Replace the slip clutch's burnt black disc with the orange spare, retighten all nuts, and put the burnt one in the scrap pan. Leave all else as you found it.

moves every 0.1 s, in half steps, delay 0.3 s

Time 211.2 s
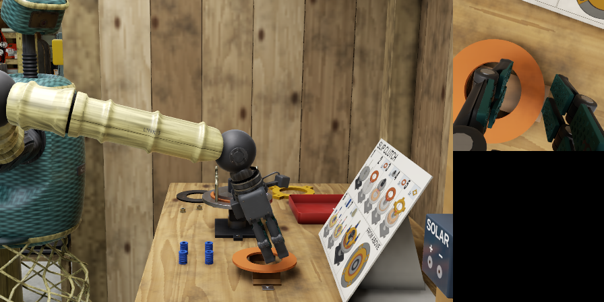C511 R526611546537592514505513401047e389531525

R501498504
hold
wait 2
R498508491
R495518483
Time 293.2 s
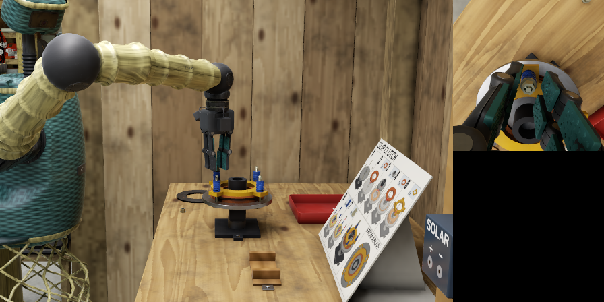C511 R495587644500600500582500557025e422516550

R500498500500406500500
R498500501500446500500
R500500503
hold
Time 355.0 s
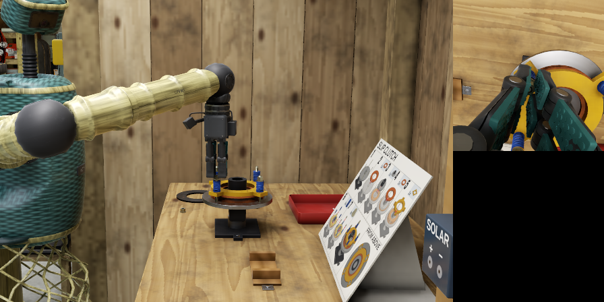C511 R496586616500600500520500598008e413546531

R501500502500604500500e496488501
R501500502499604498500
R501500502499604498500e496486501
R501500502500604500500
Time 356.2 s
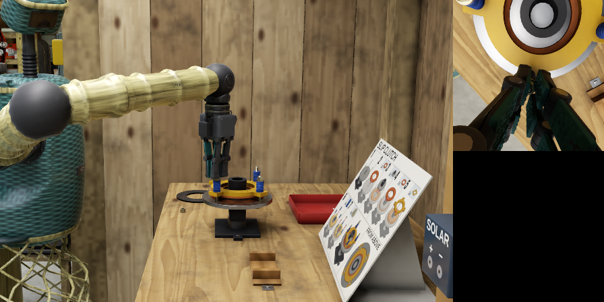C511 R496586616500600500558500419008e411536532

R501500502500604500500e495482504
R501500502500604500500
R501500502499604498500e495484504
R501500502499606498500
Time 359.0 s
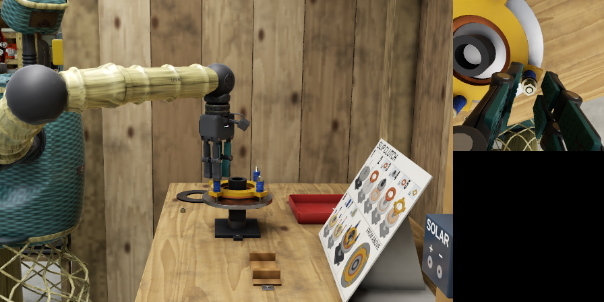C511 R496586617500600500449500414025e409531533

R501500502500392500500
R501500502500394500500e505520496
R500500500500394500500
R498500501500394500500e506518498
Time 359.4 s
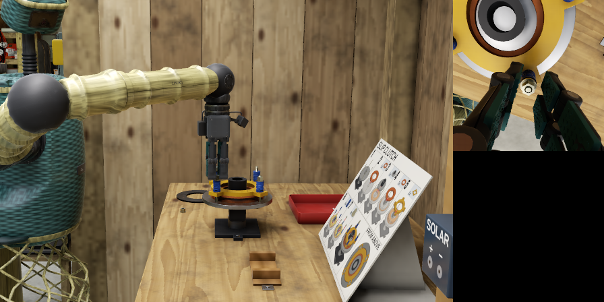C511 R496586616500600500525500403025e410535532

R498500501500394500500
R500500503500396500500e506518498
R501498502499398498500
R500500500499398498500e507518499
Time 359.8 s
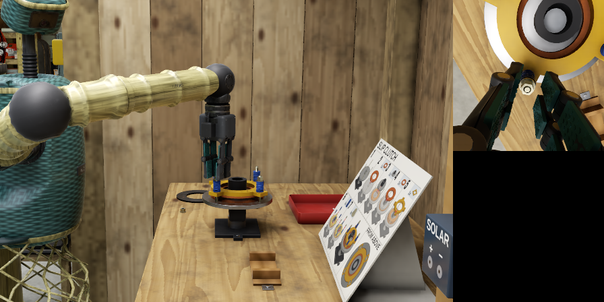C511 R496586616500600500587500450025e411539532

R498500501498396501500
R498500501498394501500e507518499
R501498502500394500500
R500500500500394500500
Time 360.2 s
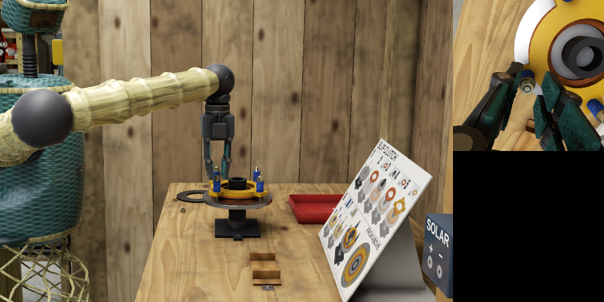C511 R496586616501600500597499525025e412542531

R500500500500398500500e504514499
R498500501500404500500
R501500502500440500500
hold
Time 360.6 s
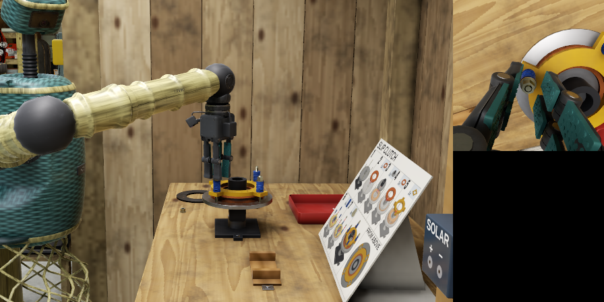C511 R496586616500600500550500586025e413545531

R500498503
hold
hold
hold
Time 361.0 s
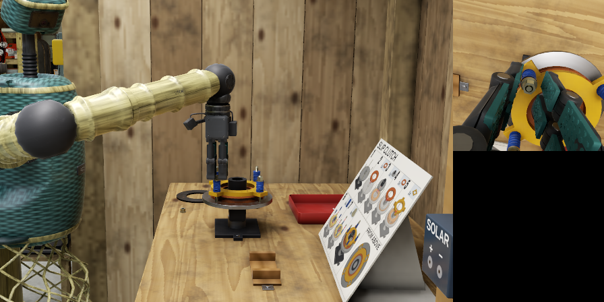C511 R496586616500600500507500600025e413546531

R500500500500500500475
hold
hold
hold
hold
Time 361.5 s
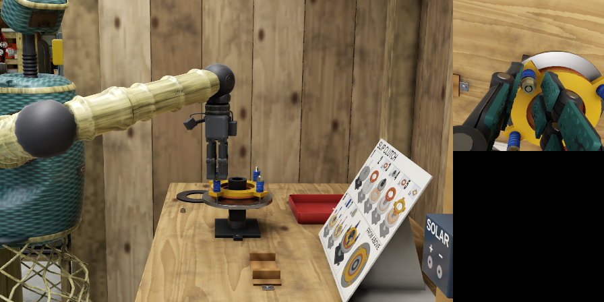C511 R496586616500600500507500600019e413546531

hold
R501498502500524500500e500500500
R501498502500564500500
R501498502500594500500e498490501
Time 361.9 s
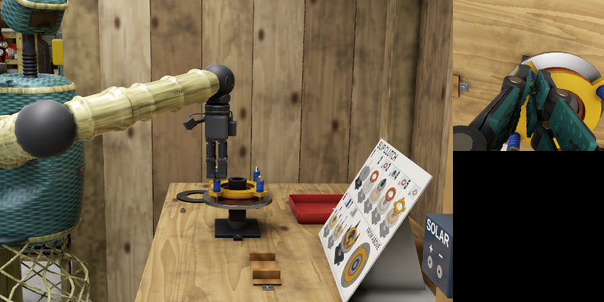C511 R496586616500600500507500600008e413546531

R501498502500604500500
R501498502500606500500e496488501
R501498502500606500500
R501498502500606500500e496488501
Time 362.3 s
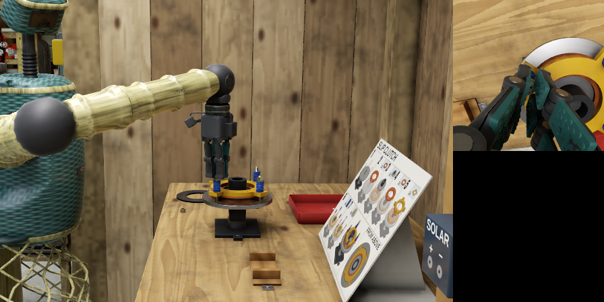C511 R496586616500600500554500584008e413545531

R501500502499606498500
R501500502500606500500e496486501
R501500502500604500500
R501498502500604500500e497486503
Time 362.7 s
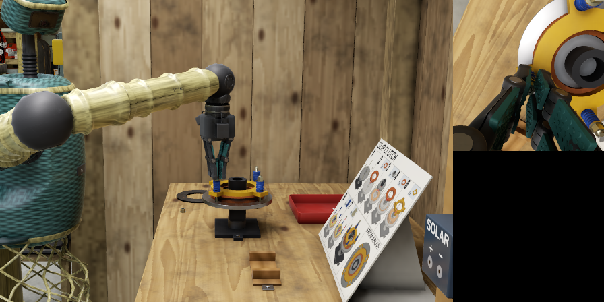C511 R496586616500600500598500522008e412542531

R501498502499606498500
R501498502499604498500e497484503
R501500502500606500500
R501500502500604500500e495482504
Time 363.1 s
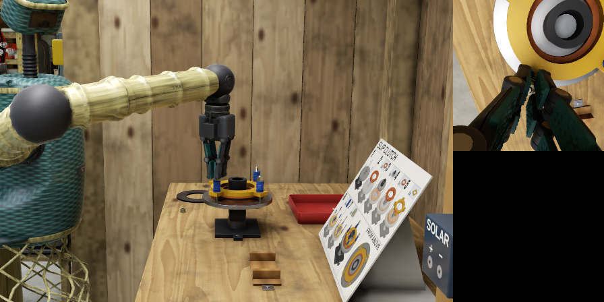C511 R496586616500600500585500447008e411539532

R501500502500604500500e495484504
R501500502500604500500e494484502
R501500502499604498500e495482504
R501500502499604498500
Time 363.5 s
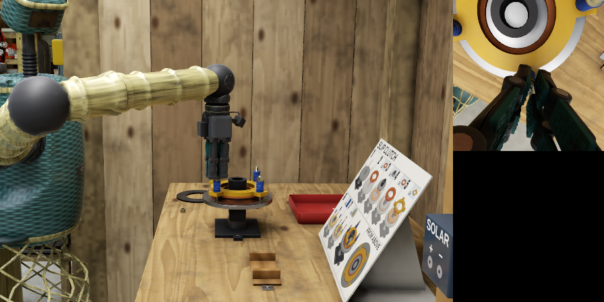C511 R496586616500600500523500403008e410535532

R501500502499604498500e495482504
R501500502500604500500
R501500502500606500500e495482504
R501500502499604498500
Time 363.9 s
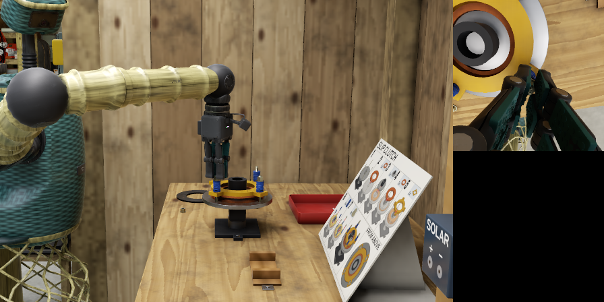C511 R496586616500600500448500414008e409531533

R501500502499604498500e494480505
R501500502500604500500
R501500502500606500500e495480507
R501500502499598498500
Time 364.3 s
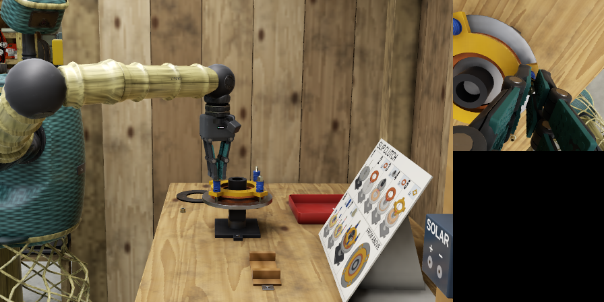C511 R496587616500600500403500475008e408527534

R501500502499568498500e497486505
R501500502499538498517
R501500502500516500500
hold
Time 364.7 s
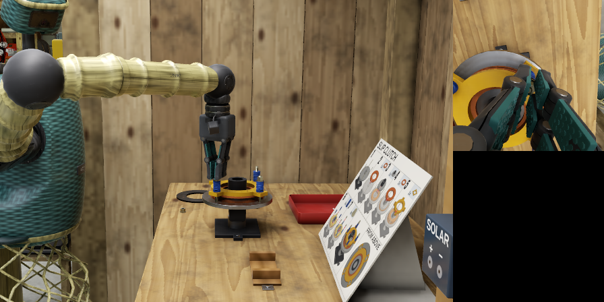C511 R496587616500600500411499547008e407523536

hold
R498498501499490498500
R498498501500452500500e502512496
R500498500500414500500
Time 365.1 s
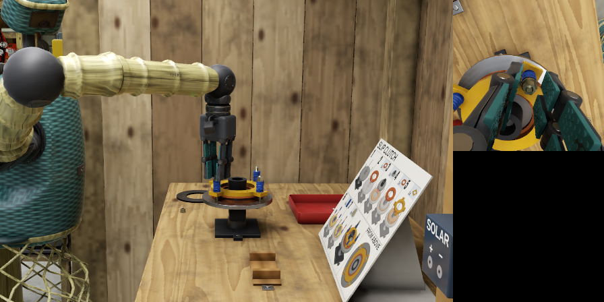C511 R496587616499600500417499556025e407522536

R502500499500396500500e506524492
R500500500500394500500
R498502501500394500500e508524493
R500500503500394500500
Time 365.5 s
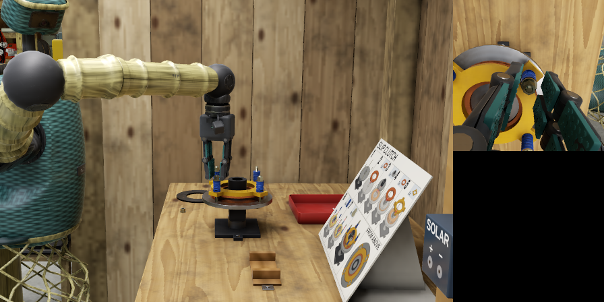C511 R496586616500600500401500516025e407524536

R501500502498394501500e509522495
R500500500498394501500
R498500501500394500500e505524493
R498498501500392500500
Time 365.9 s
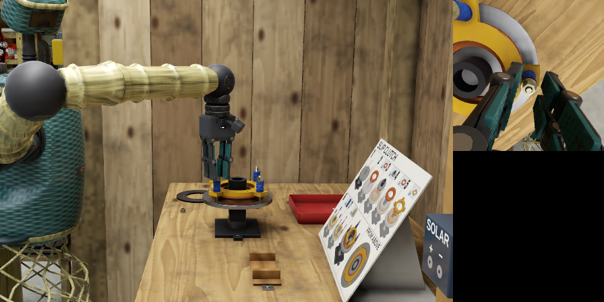C511 R496586616500600500419500441025e408528534

R500500500500392500500e505520496
R501500502500394500500
R498500501500394500500e505518496
R498498501500394500500e507522496
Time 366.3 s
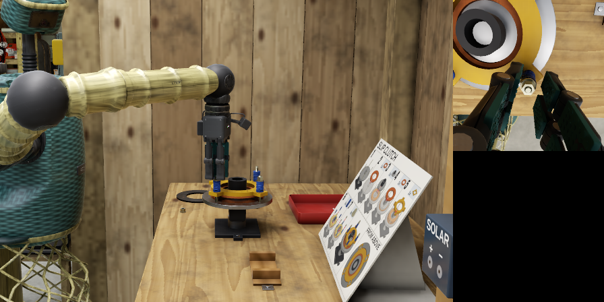C511 R496586616500600500486500401025e410533533

R501500502500394500500
R501500502500394500500e506518498
R498500501500394500500
R498500501500396500500e503514497
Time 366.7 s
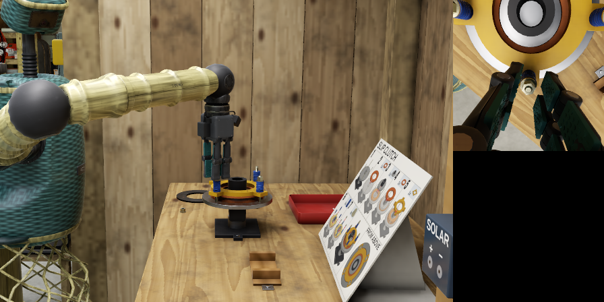C511 R496586616500600500560500420025e411537532

R501500502499396498500
R501500502499396498500e506518498
R498498501500396500500
R498500501498394501500e506518498
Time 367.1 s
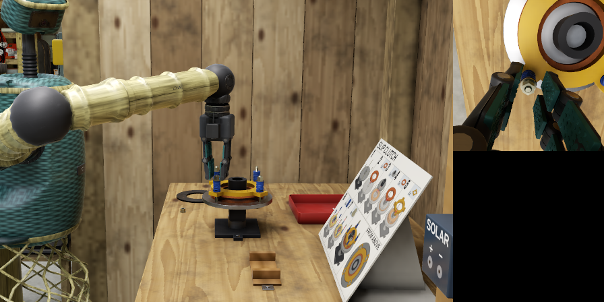C511 R496587616500600501599500487025e411540531

R500500500500394500500
R501500502500394500500e504516499
R500500500500396500500
R498500501500398500500e506514500
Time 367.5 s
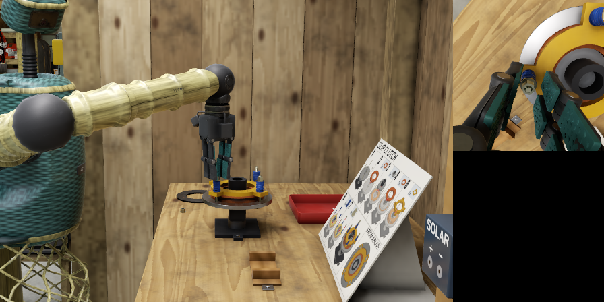C511 R496587616500600500580500561025e412543531

R498498501500420500500
R498500501500460500500
R501498502
hold
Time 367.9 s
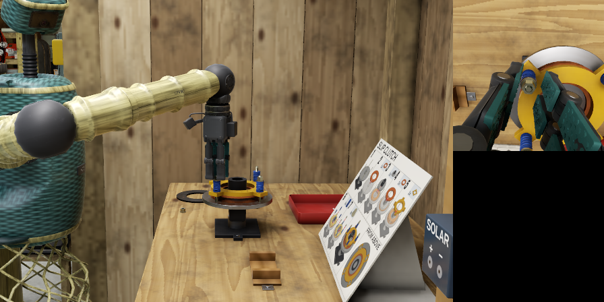C511 R496587616500600501517499599025e413546531

hold
hold
R498500501500500500475
hold
hold
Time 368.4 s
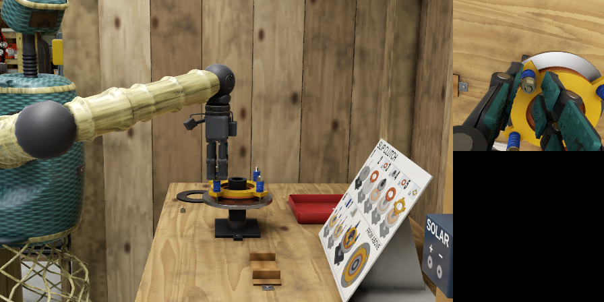C511 R496586616500600501507499600025e413547531

hold
R501498502499508498500
R501498502499544498500e501498502
R501498502500582500500
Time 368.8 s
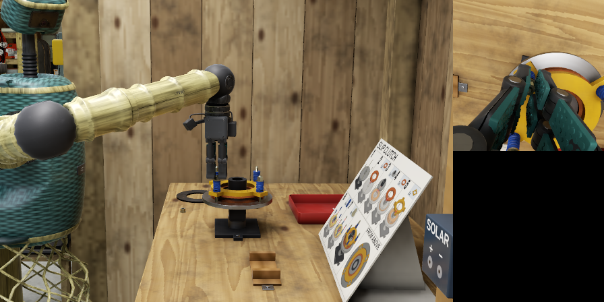C511 R496587616500600501507499600008e413547531

R501498502500600500500e496486501
R501498502500604500500
R501498502500606500500e496486501
R501498502500606500500
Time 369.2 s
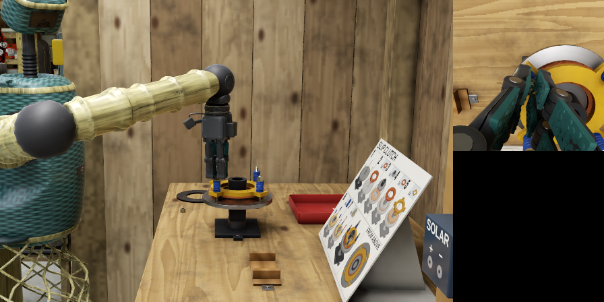C511 R496587616500600501537500593008e413546531

R501498502500606500500e500490503
R501498502500606500500
R501498502500606500500e497486503
R501498502500604500500
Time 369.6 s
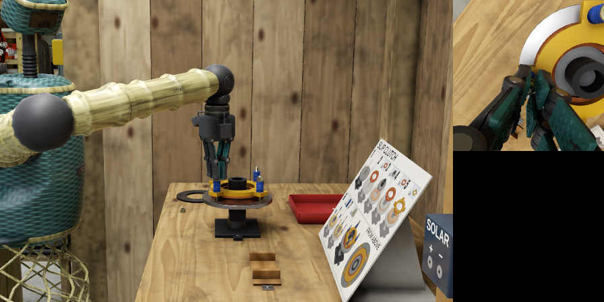C511 R496587616500600500591500541008e412543531

R501498502500604500500e497484503
R501498502500604500500
R501498502500604500500e497486503
R501498502500606500500
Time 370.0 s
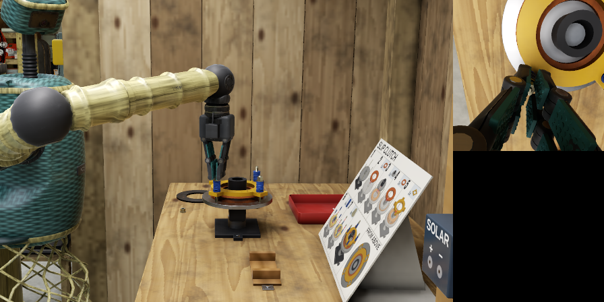C511 R496587616500600500593500464008e411540532

R501498502500604500500e495484504
R501498502499606498500
R501498502499606498500e495482504
R501498502499604498500
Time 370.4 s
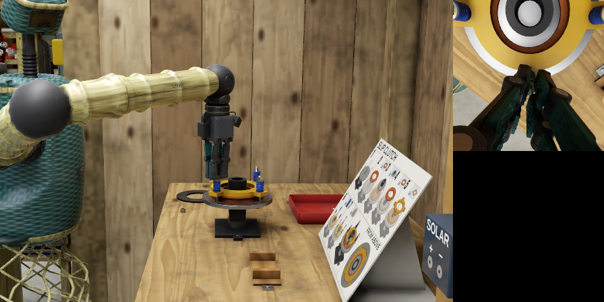C511 R496587616500600500542500409008e411536532

R501498502500604500500e495482504
R501498502500604500500
R501498502500604500500e495482504
R501500502499604498500
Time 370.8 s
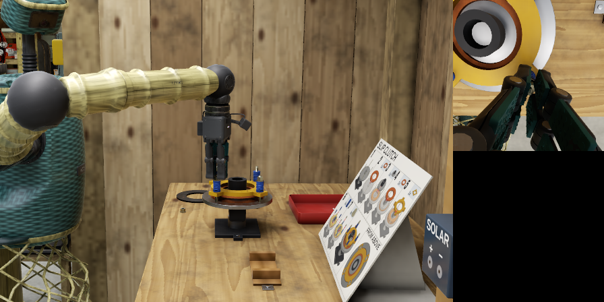C511 R496587616500600500465500406008e410532533

R501500502499604498500e493480504
R501500502499604498500
R501500502499604498500e494482505
R501500502499602498500
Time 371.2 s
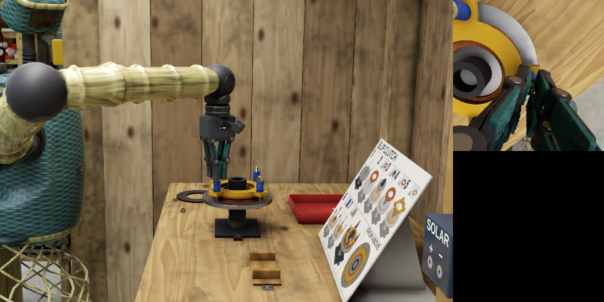C511 R496587616499600500409499457008e409528534

R501500502499584498500e497484505
R501500502499554498517
R501500502500526500500
hold
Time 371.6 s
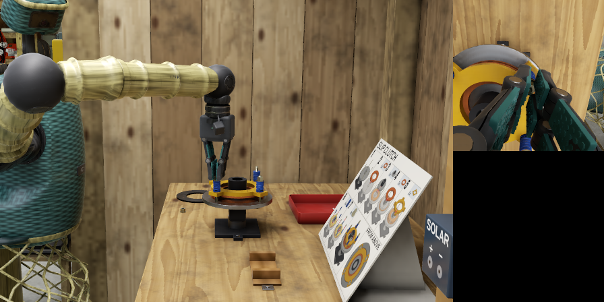C511 R496587616499600500406499533008e407524536

hold
hold
R498498501500472500500
R498498501500430500500e503516495
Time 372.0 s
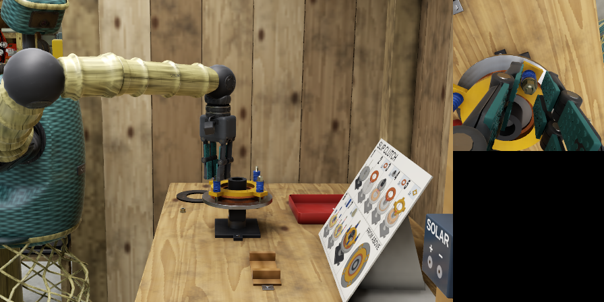C511 R496587617499600500417499556025e407522536

R500500500500402500500
R500502500500394500500e506524492
R501500502500394500500
R500500503500392500500e508524493
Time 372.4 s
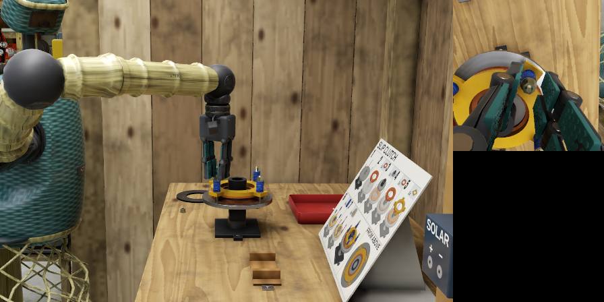C511 R496587617500600500406500534025e407524536

R498498501500394500500
R500500500500392500500e505524493
R500498500500394500500
R500500500500394500500e506522495
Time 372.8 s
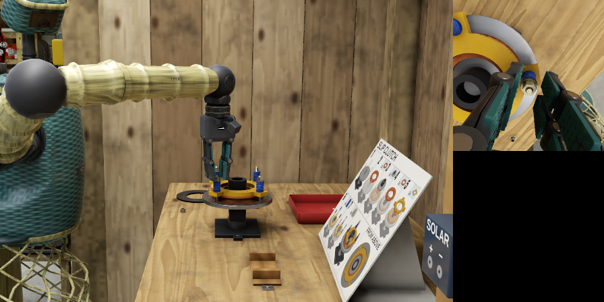C511 R496587617500600500410500457025e409528534

R501498502500392500500
R500500503500396500500e507520496
R498500501499398498500
R500500500499398498500e505520496
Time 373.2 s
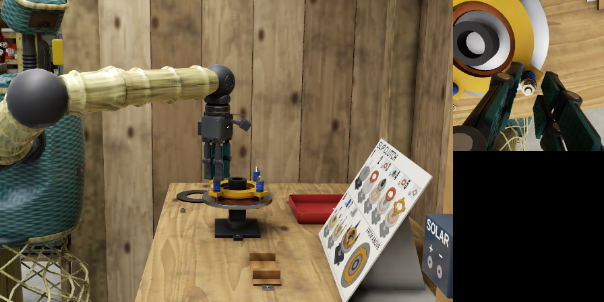C511 R496587616500600500468500405025e409533533

R500500500498398501500
R501500502498398501500e506516498
R500500503500398500500
R498500501500398500500e502516496
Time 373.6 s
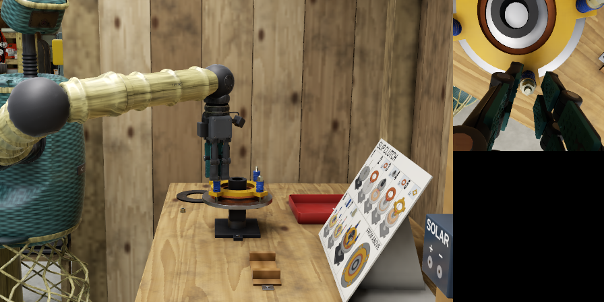C511 R496587616501600500543500410025e410537532

R498498501500396500500
R501500502500398500500e506518498
R501500502500398500500
R500500500500408500500e504516499
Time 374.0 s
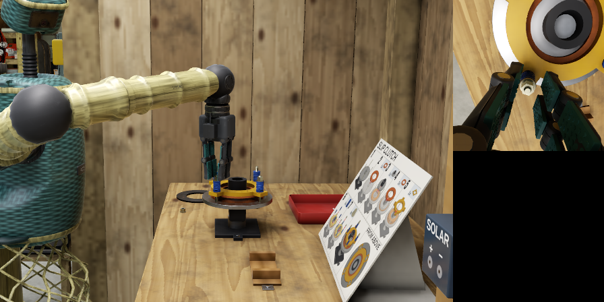C511 R496587616500600500593500465025e411540531

R498500501500446500500
R498500501
R498498501500498500500
hold
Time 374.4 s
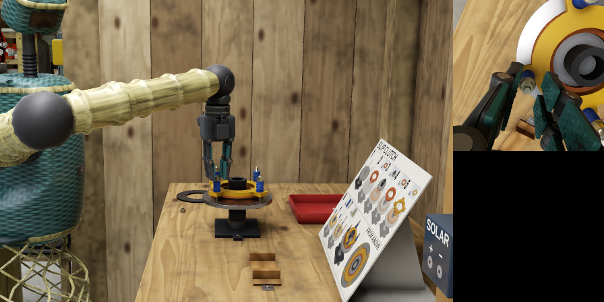C511 R496587616500600501593500536025e412543531

hold
R501500502500500500475
hold
hold
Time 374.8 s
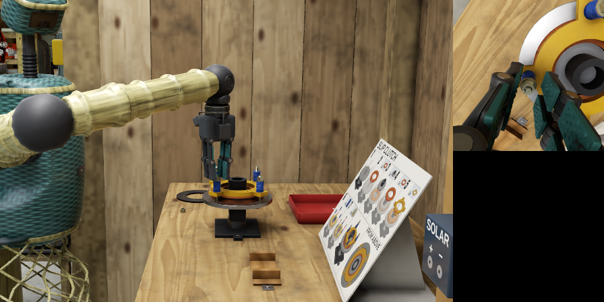C511 R496587616500600501590500544025e412543531

hold
R501498502499510498500
R501498502499548498500
R501498502500586500500e498490501
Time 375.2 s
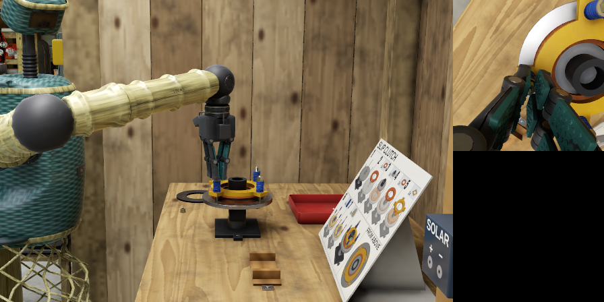C511 R496587616500600501590500544008e412543531

R501498502500604500500
R501498502500606500500e497486503
R501498502500606500500
R501498502500606500500e497484503
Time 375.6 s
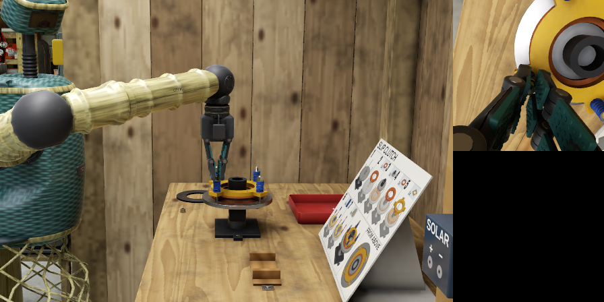C511 R496587616500600500600500503008e412542531

R501498502500606500500
R501498502500606500500e498486504
R501498502500604500500
R501498502500604500500e495482504
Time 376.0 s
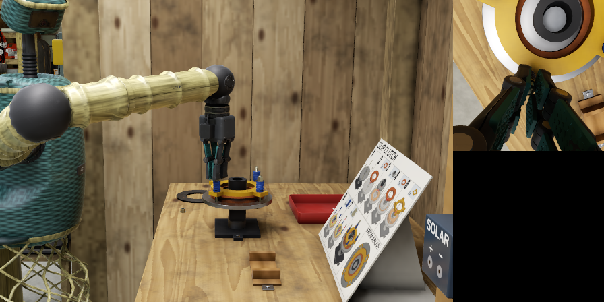C511 R496587616500600500572500431008e411539532

R501498502500604500500e494482502
R501498502499604498500e495482504
R501498502499606498500
R501498502500606500500e495482504
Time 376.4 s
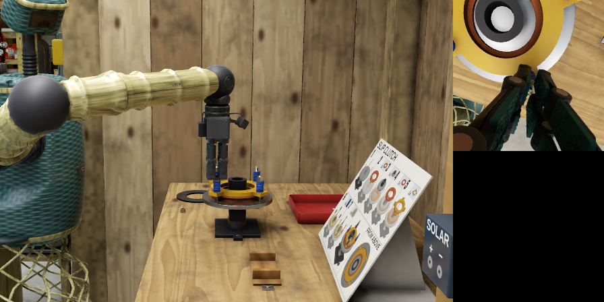C511 R496587616500600500503500400008e410535532

R501498502500606500500
R501498502499604498500e495482504
R501498502499606498500
R501498502500604500500e494482505
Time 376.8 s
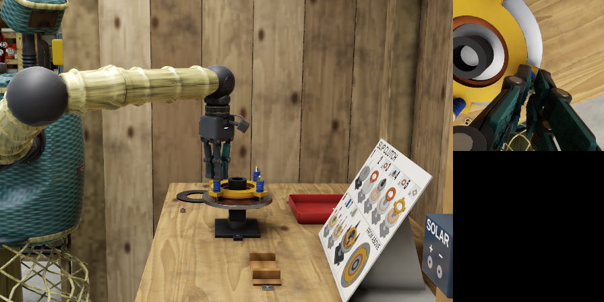C511 R496587616499600500431500427008e409531533

R501498502499604498500
R501498502499604498500e494480505
R501498502499598498500
R501498502499570498500
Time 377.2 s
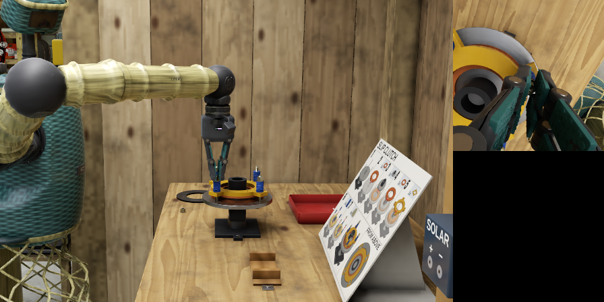C511 R496587616499600500400499497008e408527535

R501498502499540498518e497492503
hold
R501498502500506500500
hold
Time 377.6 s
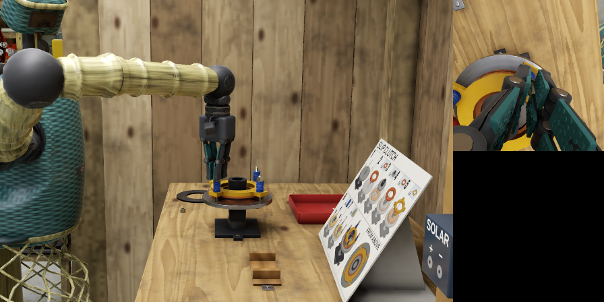C511 R496587616499600500416499554008e407522536

hold
hold
R497476505500492500500
R493454514500480500500
R481454538499448498503e506488510
